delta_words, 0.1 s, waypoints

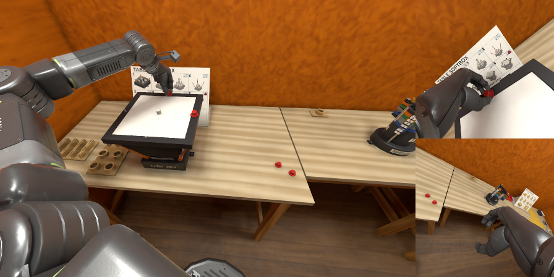R 479 253 108, 0 100 0, 51 0 86, 50, tips 15 14 125, 24 79 125, 6 79 125, -10 40 66, -21 39 60. L -176 342 625, 0 100 0, -13 0 -99, 9, tips 15 -35 124, 24 -61 125, 6 -59 125, -10 -43 56, -22 -42 51. Base. Head 30 43. Camera 1394, -1 71 70, 100 2 0

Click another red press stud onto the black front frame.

R right 0 ccw 1 open 1t500500500i500500500m500500500r500500500l500500500 L right 1 up 2 cw 1 close 9t501485495i498507498m500506497r500500500l501501500 B500501500 E496501
